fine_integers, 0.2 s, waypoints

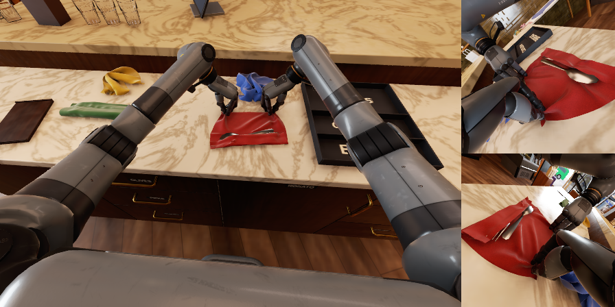R 664 -104 17, 0 -2 -100, -17 99 -2, 0, tips 16 39 124, 24 51 125, 6 50 125, -13 47 121. L 647 65 18, 1 1 -100, -2 100 1, 0, tips 15 -41 125, 24 -51 125, 6 -50 126, -13 -48 121. Base. Head 5 56. Camera 121 6 510, 56 5 -83, 8 -100 0
66417,-10429,1708,2663,-31246,275,0,1564,3870,12439,2379,5074,12500,560,4977,12511,-1259,4737,12092,64744,6498,1800,-334,31288,159,0,1511,-4086,12460,2385,-5145,12523,560,-4994,12585,-1264,-4801,12127,0,0,0,829,9743

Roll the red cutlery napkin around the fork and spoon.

66347,-10538,2285,2630,-31228,274,0,2120,7063,10978,2184,3136,11621,560,3959,11936,-1304,4725,12093,64654,6591,2277,-364,31324,183,0,2065,-7370,10938,2191,-3211,11737,560,-3877,11976,-1218,-4797,12126,-2,2,0,829,9742
